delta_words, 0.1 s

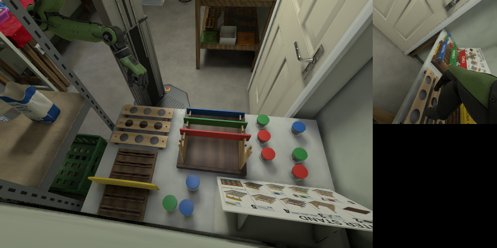R -259 606 578, -25 91 -33, 93 13 -34, 28, tips 15 17 125, 15 76 125, 6 43 74, -10 40 66. Base. Camera 741, -5 85 52, 100 6 0

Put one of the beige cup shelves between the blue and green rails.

R left 1 down 3 near 1 tipaway 0t501500500i501500500m500500499r500500501
